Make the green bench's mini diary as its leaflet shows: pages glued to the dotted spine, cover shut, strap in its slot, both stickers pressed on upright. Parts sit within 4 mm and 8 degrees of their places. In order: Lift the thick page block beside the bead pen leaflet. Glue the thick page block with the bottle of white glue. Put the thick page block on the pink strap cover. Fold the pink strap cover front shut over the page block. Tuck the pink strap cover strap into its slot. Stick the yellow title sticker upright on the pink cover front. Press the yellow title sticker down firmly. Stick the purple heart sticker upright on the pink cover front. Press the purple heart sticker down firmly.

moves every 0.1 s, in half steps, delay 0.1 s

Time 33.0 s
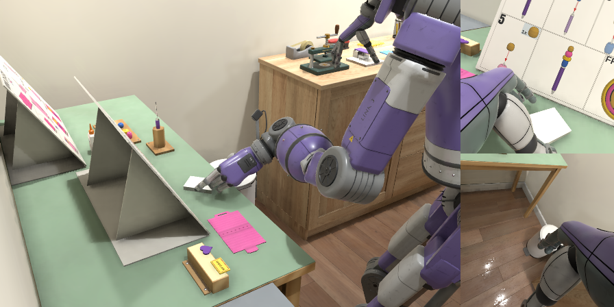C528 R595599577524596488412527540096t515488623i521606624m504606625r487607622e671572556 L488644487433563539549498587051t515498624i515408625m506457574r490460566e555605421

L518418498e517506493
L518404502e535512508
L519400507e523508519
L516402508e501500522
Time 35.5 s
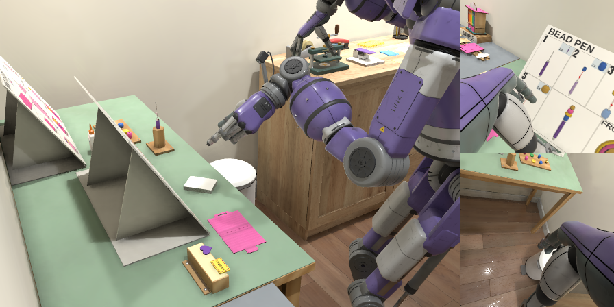C528 R564599593526596495405527514096t515488623i521606624m504606625r487607622e646572593 L494611479424563518522498598051t515498624i515408625m506457574r490460566e571606435

B509466556
B510465558
B511464560
B511463561
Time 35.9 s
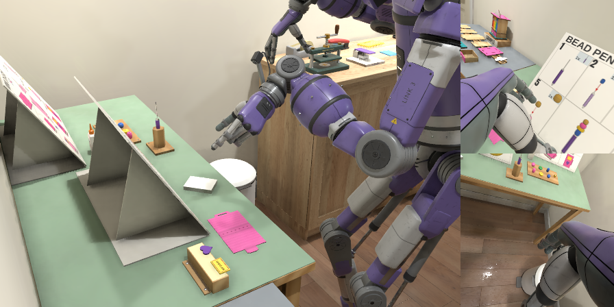C528 R544599599527596500404527497096t515488623i521606624m504606625r487607622e625572612 L494610474422563505505498600051t515498624i515408625m506457574r490460566e578606444

B511462562
B511461563
B511461564
B511462563
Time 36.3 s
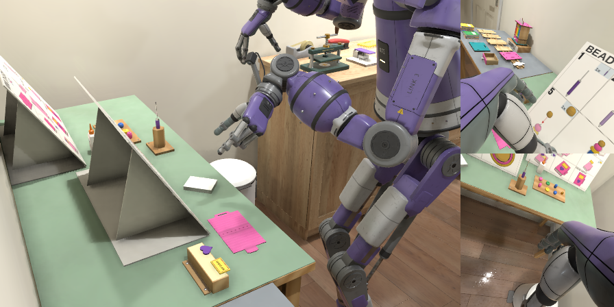C528 R521599601526596505406527478096t515488623i521606624m504606625r487607622e598572629 L496610469423563490485498599051t515498624i515408625m506457574r490460566e584606455

B512461564
B511462563
B511462562
B511463560
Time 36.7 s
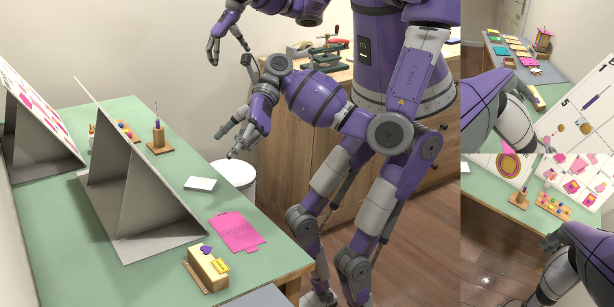C528 R498599598525596510412527460096t515488623i521606624m504606625r487607622e568572641 L499611464426563475466498594051t515498624i515408625m506457574r490460566e588606468

B511464559
B510466557
B509467556
B509469552
